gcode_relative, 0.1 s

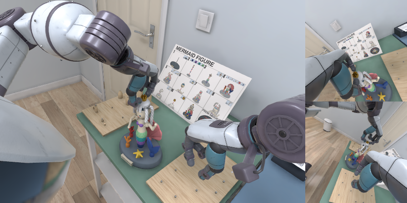R 520 -62 222, 0 -2 -100, 19 98 -2, 7, tips 21 38 153, 23 78 155, 8 54 93. L 561 193 251, 3 1 -100, -96 -27 -3, 15, tips 24 -32 133, 26 -80 135, 9 -54 88. Camera 239 -167 609, 57 56 -60, 74 -67 8

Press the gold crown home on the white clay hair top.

T1 G91 G1 X0.0 Y0.0 Z0.0 A0.0 B0.0 C0.0 S7.6
T2 G91 G1 X0.0 Y0.0 Z1.9 A0.0 B0.0 C0.0 S13.9
